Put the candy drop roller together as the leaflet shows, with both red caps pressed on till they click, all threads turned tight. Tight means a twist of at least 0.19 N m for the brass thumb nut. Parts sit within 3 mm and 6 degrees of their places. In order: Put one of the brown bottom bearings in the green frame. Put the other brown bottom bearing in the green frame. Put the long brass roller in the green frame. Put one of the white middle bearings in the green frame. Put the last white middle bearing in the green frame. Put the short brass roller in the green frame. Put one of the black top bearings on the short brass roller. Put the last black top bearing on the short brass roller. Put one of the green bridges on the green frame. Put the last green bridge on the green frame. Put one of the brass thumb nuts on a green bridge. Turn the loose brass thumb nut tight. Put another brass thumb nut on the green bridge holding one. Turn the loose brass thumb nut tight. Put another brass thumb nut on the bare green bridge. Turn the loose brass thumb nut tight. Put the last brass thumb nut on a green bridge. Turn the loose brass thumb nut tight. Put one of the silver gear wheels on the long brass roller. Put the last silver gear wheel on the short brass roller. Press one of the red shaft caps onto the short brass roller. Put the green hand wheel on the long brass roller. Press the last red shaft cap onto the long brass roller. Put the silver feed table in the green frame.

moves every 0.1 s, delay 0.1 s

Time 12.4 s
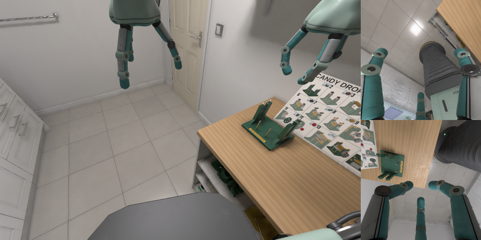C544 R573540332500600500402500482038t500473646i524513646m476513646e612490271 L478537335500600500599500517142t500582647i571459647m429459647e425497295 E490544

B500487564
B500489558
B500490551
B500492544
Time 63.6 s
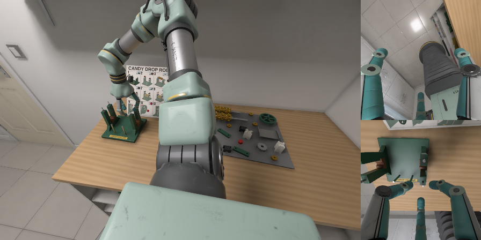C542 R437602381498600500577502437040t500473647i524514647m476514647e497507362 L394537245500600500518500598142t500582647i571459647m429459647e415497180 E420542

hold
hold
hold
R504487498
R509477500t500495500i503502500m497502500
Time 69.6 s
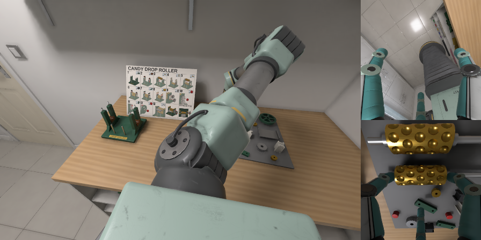C542 R560633404500600501572500431112t500435646i556533646m447531647e563528349 L393537245500600500518500598142t500582647i571459647m429459647e414497180 E420542

Rm511494500
Rm511494500
Rm510494500
Rm510494500
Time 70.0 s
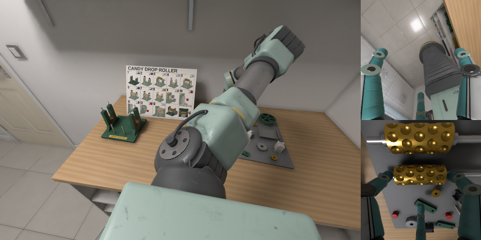C542 R560633404500600501572500431107t500429646i558533647m460523647e563528349 L393537245500600500518500598142t500582647i571459647m429459647e414497180 E420542

Rm510494500
Ri501500500m510494500
Rm510494500
Rt500513501i494496501m504497499
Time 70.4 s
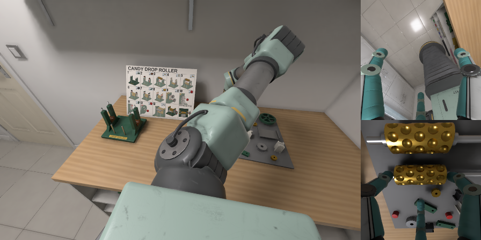C542 R560633404500600501572500431098t500429646i558534647m472517647e563528349 L393537245500600500518500598142t500582647i571459647m429459647e414497180 E420542

Rt500518501i488493501m506496497
Ri489494501m503498498
Ri488492500m504498498
Rt500513500i487491501m504498499
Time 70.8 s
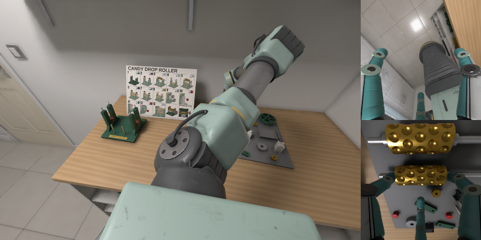C542 R560633404501600501572500431086t500437647i557535647m479512644e563528349 L393537245500600500518500598142t500582647i571459647m429459647e414497180 E420542

Rt500513500i486490501m504498499
Rt500514500i485489501m504498499
Rt500514500i484488501m504498498
Rt500515500i483487501m504498498
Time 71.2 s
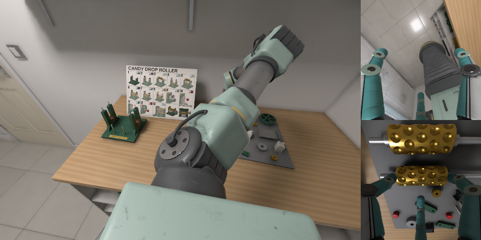C542 R560633404501600501572500431082t500438646i555535646m483510643e563528349 L393537245500600500518500598142t500582647i571459647m429459647e415497180 E420542

Rt500516500i482486501m504498498
Rt500517500i481485501m504498499
Ri480484500m503498498
Rt500519499i479483500m503498498
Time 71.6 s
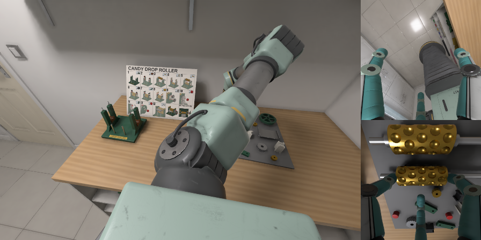C542 R560632404501600501573500431078t500439646i555535646m487508641e563528349 L393537245500600500518500598142t500582647i571459647m429459647e415497180 E420542

Rt500520499i478482500m503498498
hold
Rt500521499i476480499m503498499
Rt500522499i475479499m503498499
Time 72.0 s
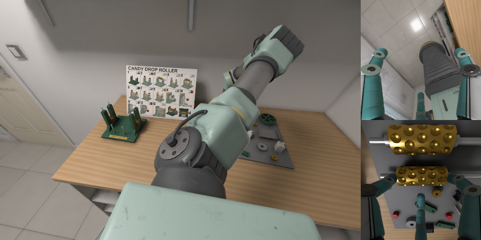C542 R559632404501600501573500431075t500439646i554535646m491505639e563528349 L393537245500600500518500598142t500582647i571459647m429459647e415497180 E420542

R503496496t500523498i474478498m504498498e505503497
R503491496t500524498i473478498e504499496
R503487497t500525498i472477498m503498498
R502483497t500525498i471475497m503498498
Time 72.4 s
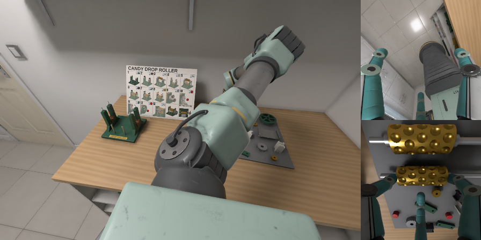C542 R560632404501600500573500431071t500440646i554536646m494503638e563528349 L393537245500600500518500598142t500582647i571459647m429459647e414497180 E420542

R501480498t500526498i471472496m503498498
R501477498t500527498i473469496
R501471498t500528497i475466495m502499498
R501461499
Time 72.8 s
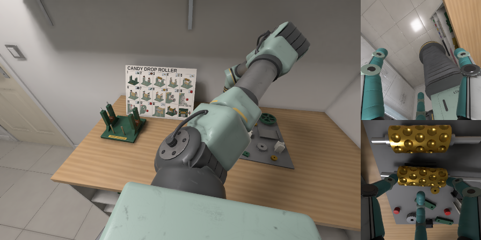C542 R559629403500600499572500431067t500441646i548539647m497502636e563525347 L393537245500600500518500598142t500582647i571459647m429459647e414497179 E420542

R501458499i475465495
R501459499
R500471498i476464495m500500501
R500482498
